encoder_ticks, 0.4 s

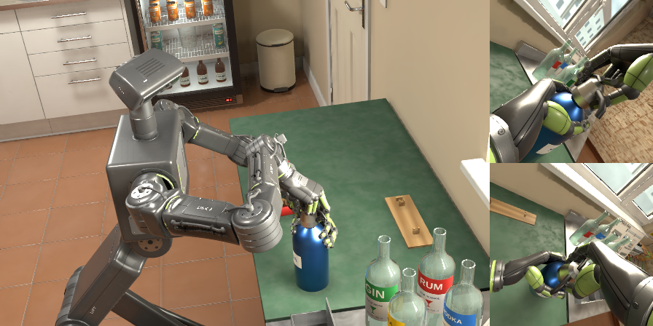R joints 103 39 -90 128 67 -101 106, 423 -131 227, 1 1 -100, 94 -35 1, 35, tips 14 21 124, 25 70 125, 6 72 125, -10 43 56, -22 42 51. L joints 46 25 -70 101 -89 11 -136, 418 -146 170, -35 -93 -10, -93 35 -5, 61, tips 29 -9 124, 23 -82 125, 5 -90 125, -13 -93 121, -29 -99 105. Torso joints 378. Base. Camera 318 -1529 1277, -3 85 -53, 100 -3 -9
3222,2494,1026,3508,2811,896,3254,35,14,21,124,25,70,125,6,72,125,-10,43,56,-22,42,51,2572,2331,1256,3193,1032,2170,506,61,29,-9,124,23,-82,125,5,-90,125,-13,-93,121,-29,-99,105,378,0,0,2048

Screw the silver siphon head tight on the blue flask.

3222,2484,1024,3498,2817,883,3272,20,27,56,110,21,52,120,5,54,118,-11,42,56,-21,41,51,2557,2329,1263,3191,962,2169,572,44,21,-50,116,20,-60,121,5,-77,123,-12,-85,121,-28,-95,107,377,0,0,2048
